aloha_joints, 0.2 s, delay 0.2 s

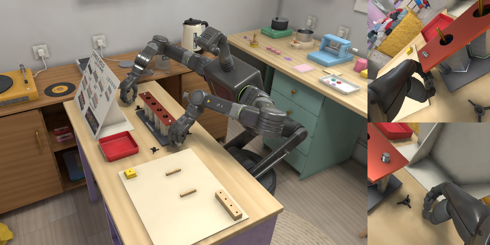R joints 137 64 -103 117 -102 68 -134, 564 -262 29, 0 0 -100, 98 18 0, 21, tips 15 29 124, 24 64 125, 7 65 126, -11 43 56, -22 41 51. L joints 143 56 -106 130 73 -76 77, 512 178 32, 0 1 -100, -100 -1 0, 21, tips 15 -29 124, 24 -64 125, 6 -65 125, -10 -42 56, -22 -41 51. Torso joints 69. Base. Camera 1010 1127 878, -40 -72 -57, -88 48 0
[2.491, 0.972, -1.853, 2.265, 1.279, -1.328, 1.346, 0.22, 0.015, -0.029, 0.124, 0.024, -0.064, 0.125, 0.006, -0.065, 0.125, -0.010, -0.042, 0.056, -0.022, -0.041, 0.051, 2.390, 1.116, -1.790, 2.040, -1.782, 1.182, -2.338, 0.22, 0.015, 0.029, 0.124, 0.024, 0.064, 0.125, 0.007, 0.065, 0.126, -0.011, 0.043, 0.056, -0.022, 0.041, 0.051, 0.069, 0.000, 0.000, 0.000]

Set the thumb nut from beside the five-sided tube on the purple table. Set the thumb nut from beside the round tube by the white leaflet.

[2.455, 0.976, -1.869, 2.281, 1.228, -1.311, 1.368, 0.23, 0.015, -0.027, 0.124, 0.024, -0.065, 0.125, 0.006, -0.066, 0.125, -0.010, -0.042, 0.056, -0.022, -0.041, 0.051, 2.362, 1.122, -1.800, 2.051, -1.815, 1.159, -2.325, 0.23, 0.015, 0.027, 0.124, 0.024, 0.066, 0.125, 0.007, 0.066, 0.126, -0.011, 0.043, 0.056, -0.021, 0.041, 0.052, 0.069, 0.000, 0.000, 0.000]
